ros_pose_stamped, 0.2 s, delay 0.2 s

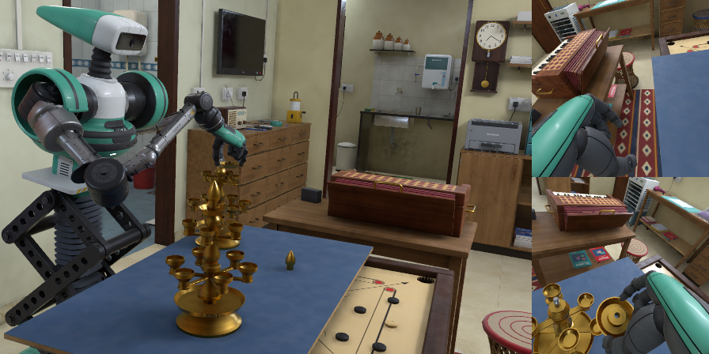R 438 100 314, -19 30 -93, 83 56 1, 37, tips 15 11 124, 15 82 125, 6 45 63, -10 43 56, -22 42 51. L 279 462 252, 15 -33 -93, -91 -42 0, 28, tips 15 -17 124, 15 -76 126, 7 -43 74, -10 -40 66, -22 -39 60. Base. Camera 1075 -1301 581, -34 92 -20, 93 36 6
right_pose: {position: {x: 0.4378, y: 0.0999, z: 0.3140}, orientation: {x: -0.463, y: -0.868, z: -0.087, w: 0.158}}
right_gripper: {position: 0.0373}
right_thumb: {thumb_x: 0.0150, thumb_y: 0.0114, thumb_z: 0.1243}
right_index: {index_x: 0.0149, index_y: 0.0823, index_z: 0.1252}
right_middle: {middle_x: 0.0065, middle_y: 0.0453, middle_z: 0.0629}
right_ring: {ring_x: -0.0104, ring_y: 0.0430, ring_z: 0.0558}
right_little: {little_x: -0.0222, little_y: 0.0421, little_z: 0.0509}
left_pose: {position: {x: 0.2792, y: 0.4619, z: 0.2524}, orientation: {x: 0.829, y: -0.528, z: 0.155, w: 0.098}}
left_gripper: {position: 0.0282}
left_thumb: {thumb_x: 0.0151, thumb_y: -0.0166, thumb_z: 0.1242}
left_index: {index_x: 0.0150, index_y: -0.0764, index_z: 0.1256}
left_middle: {middle_x: 0.0067, middle_y: -0.0432, middle_z: 0.0736}
left_ring: {ring_x: -0.0101, ring_y: -0.0401, ring_z: 0.0660}
left_little: {little_x: -0.0217, little_y: -0.0388, little_z: 0.0595}
base: {forward: 0.0000, left: 0.0000, turn_left: 0.000}

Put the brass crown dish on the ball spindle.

right_pose: {position: {x: 0.4047, y: 0.1393, z: 0.3322}, orientation: {x: -0.413, y: -0.892, z: -0.080, w: 0.166}}
right_gripper: {position: 0.0219}
right_thumb: {thumb_x: 0.0160, thumb_y: 0.0242, thumb_z: 0.1232}
right_index: {index_x: 0.0158, index_y: 0.0711, index_z: 0.1245}
right_middle: {middle_x: 0.0065, middle_y: 0.0446, middle_z: 0.0625}
right_ring: {ring_x: -0.0106, ring_y: 0.0433, ring_z: 0.0555}
right_little: {little_x: -0.0218, little_y: 0.0421, little_z: 0.0510}
left_pose: {position: {x: 0.2791, y: 0.4619, z: 0.2525}, orientation: {x: 0.829, y: -0.528, z: 0.156, w: 0.098}}
left_gripper: {position: 0.0288}
left_thumb: {thumb_x: 0.0151, thumb_y: -0.0167, thumb_z: 0.1243}
left_index: {index_x: 0.0150, index_y: -0.0762, index_z: 0.1255}
left_middle: {middle_x: 0.0067, middle_y: -0.0435, middle_z: 0.0734}
left_little: {little_x: -0.0212, little_y: -0.0391, little_z: 0.0589}
